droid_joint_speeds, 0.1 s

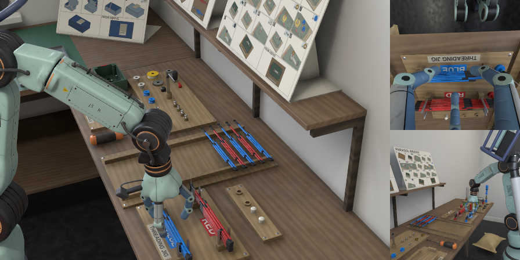R joints 28 -7 117 11 55 -92, 354 -152 61, 7 1 -100, 52 86 4, 66, tips 0 -41 147, 35 20 147, -36 21 146. Torso joints 25. Base. Camera 73 -1149 952, 29 80 -53, 93 -36 -4

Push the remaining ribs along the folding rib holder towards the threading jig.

[-0.07, -0.15, -0.40, -0.06, 0.47, 0.19, 0.53, 0.000, 0.000, 0.000, 0.000, 0.000, 0.000, 0.000, 0.000, 0.000, 0.000, 0.000, 0.000, 0.00]
